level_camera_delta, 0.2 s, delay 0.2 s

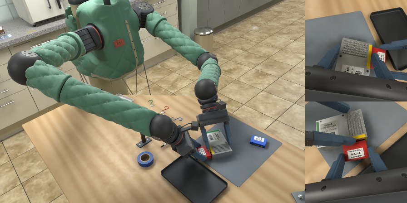R 98 724 644, 64 76 12, 17 0 -98, 54. L 171 709 664, 13 72 -68, -99 1 -17, 74. Camera 749, -7 59 80, 99 11 0

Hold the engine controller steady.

R508500501500500500487 L500500500500500500487
